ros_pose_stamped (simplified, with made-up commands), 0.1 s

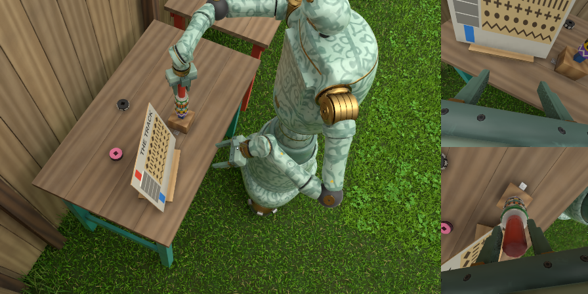R 548 -68 971, 0 -1 -100, -97 -24 0, 42. L 444 199 884, 75 -24 -62, -31 -95 -1, 80. Base. Camera 668 823 2171, -17 -45 -88, -98 19 9
right_pose: {position: {x: 0.5479, y: -0.0677, z: 0.9706}, orientation: {x: 0.786, y: -0.618, z: 0.002, w: 0.003}}
right_gripper: {position: 0.0416}
left_pose: {position: {x: 0.4437, y: 0.1987, z: 0.8836}, orientation: {x: 0.889, y: -0.142, z: 0.431, w: 0.064}}
left_gripper: {position: 0.0805}
base: {forward: 0.0000, left: 0.0000, turn_left: 0.000}

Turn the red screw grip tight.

right_pose: {position: {x: 0.5482, y: -0.0667, z: 0.9698}, orientation: {x: 0.912, y: -0.410, z: -0.001, w: 0.005}}
left_pose: {position: {x: 0.4436, y: 0.1986, z: 0.8836}, orientation: {x: 0.889, y: -0.142, z: 0.431, w: 0.064}}
base: {forward: 0.0001, left: 0.0001, turn_left: 0.000}
